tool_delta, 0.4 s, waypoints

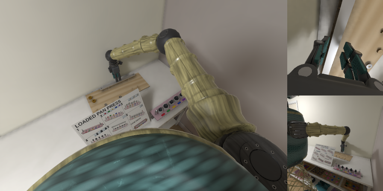R -239 778 755, 1 100 0, 54 0 -84, 40. Base. Head -20 54. Camera 854, 0 81 58, 100 0 0

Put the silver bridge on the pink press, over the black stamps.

R500499540500500500500 B500500500 E500500
